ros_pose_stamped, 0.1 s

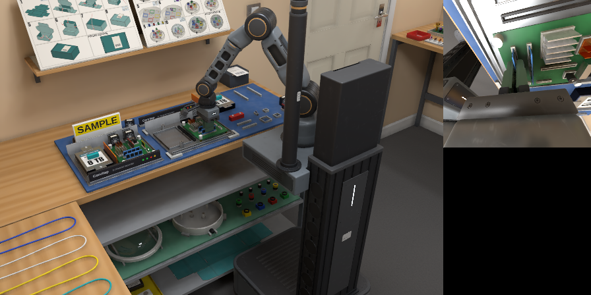R 369 231 915, 0 0 -100, 100 -1 0, 3. Base. Camera -1029 1065 1810, 72 -46 -52, -55 -83 -2
pose: {position: {x: 0.3692, y: 0.2308, z: 0.9146}, orientation: {x: 0.712, y: 0.702, z: 0.000, w: 0.001}}
gripper: {position: 0.0033}
base: {forward: 0.0000, left: 0.0000, turn_left: 0.000}

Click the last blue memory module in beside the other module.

pose: {position: {x: 0.3691, y: 0.2310, z: 0.9157}, orientation: {x: 0.712, y: 0.702, z: 0.000, w: 0.002}}
gripper: {position: 0.0183}
